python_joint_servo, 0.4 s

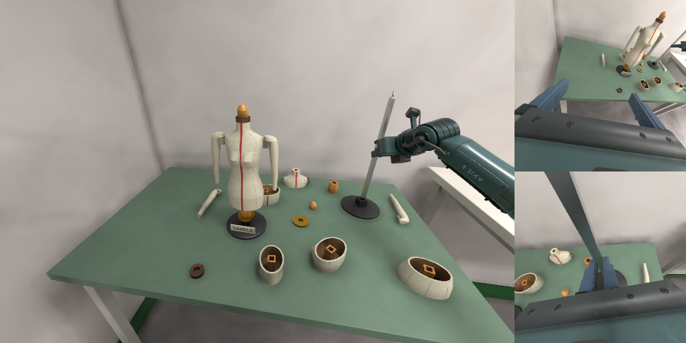R joints 68 57 -48 74 -123 56 16, 678 -463 947, 81 -6 -59, -7 -100 1, 11. L joints -6 49 65 126 -79 95 -9, 333 410 1023, 77 -45 -44, -47 -88 8, 110. Torso joints 261. Base. Head -6 29. Camera 120 -10 1215, 87 -9 -48, -10 -99 0
right.servo_j([1.189, 0.993, -0.841, 1.297, -2.142, 0.978, 0.282])
right.gripper.move(0.011)
left.servo_j([-0.097, 0.854, 1.143, 2.205, -1.377, 1.658, -0.154])
left.gripper.move(0.110)
torso.move(0.261)
base.move(0.000, 0.000, 0.000)
head.move(-0.105, 0.506)

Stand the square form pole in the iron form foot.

right.servo_j([1.181, 0.998, -0.840, 1.310, -2.149, 0.972, 0.294])
right.gripper.move(0.000)
